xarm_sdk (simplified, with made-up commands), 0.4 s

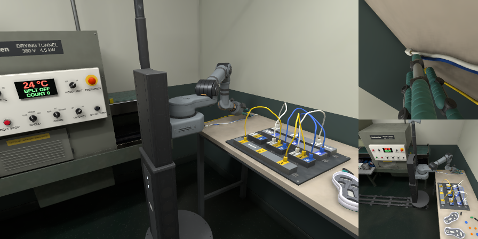R 743 221 880, 90 11 -43, -41 -12 -90, 27. Base. Camera -355 -874 1385, 39 86 -34, 90 -43 -5
arm.set_servo_cartesian([742.7, 221.4, 880.5, -115.3, -3.8, -81.2])
arm.set_gripper_position(182)
base.move(0.0, 0.0, 0.0)

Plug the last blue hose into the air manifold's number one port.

arm.set_servo_cartesian([758.1, 217.6, 874.4, -114.9, -4.1, -81.3])
arm.set_gripper_position(161)
base.move(0.1, 0.0, 0.0)
